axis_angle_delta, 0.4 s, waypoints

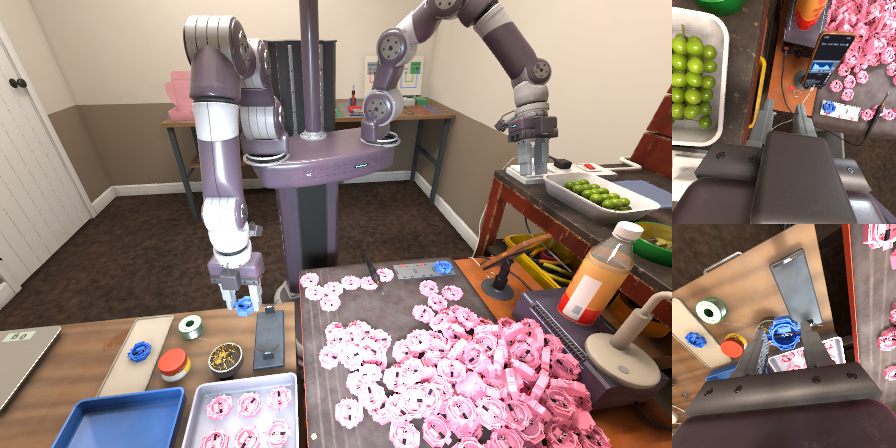R 394 -342 808, 1 -1 -100, 48 88 -1, 46. L 467 373 1018, 48 -14 -87, -27 -96 1, 30. Base. Camera 889 -354 1303, -76 35 -54, 42 91 0

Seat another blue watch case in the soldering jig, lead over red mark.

right position: 0.9 11.9 1.5; rotation: 0.02 0.01 1.00 25.4; gripper: 4.4
left position: 0.0 0.1 0.0
base: 0.0 0.0 0.0
